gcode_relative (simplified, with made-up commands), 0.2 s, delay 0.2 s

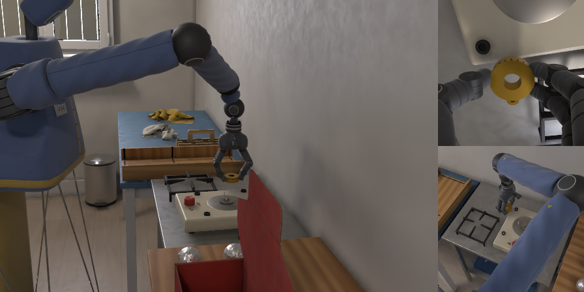R 737 146 113, 1 0 -100, -100 -7 -1, 45, tips 0 -35 176, 15 31 178, -15 34 178. Camera 776 -1633 768, -5 96 -29, 100 6 3

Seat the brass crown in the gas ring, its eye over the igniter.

G91 G1 X-3.6 Y-40.4 Z3.3 A-0.4 B0.2 C3.3 S30.1
